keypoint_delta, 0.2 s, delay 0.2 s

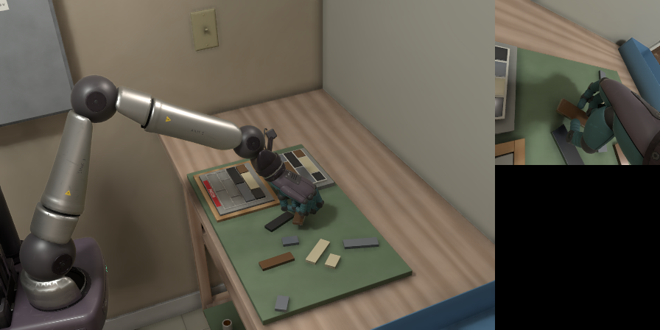R 67 928 1154, 0 100 0, 97 0 -25, 11, tips 18 29 107, 18 64 108, 7 44 68, -10 40 60, -21 39 55. Base. Camera 969, -4 56 83, 100 7 0

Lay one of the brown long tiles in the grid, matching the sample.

R425479554518500494499498508t500506497i501492497m500500496r500501498l500501497 B500500500
